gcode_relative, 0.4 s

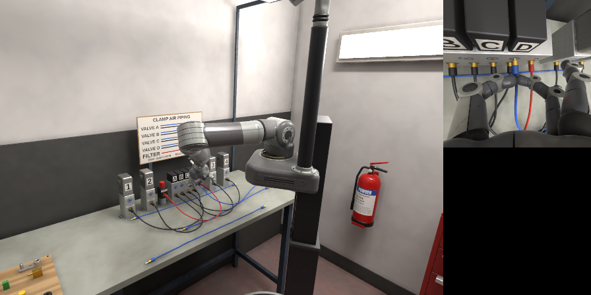R 516 -201 101, 26 -49 -83, -60 -76 26, 0, tips 0 -13 158, 30 94 177, 0 8 164, -30 94 176. Base. Camera -35 1106 720, 29 -92 -27, -95 -30 2

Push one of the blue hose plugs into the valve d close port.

G91 G1 X6.4 Y-3.2 Z-0.2
M100 (thumb) 0.0 6.3 -5.6
M100 (middle) 0.0 -9.5 -11.6
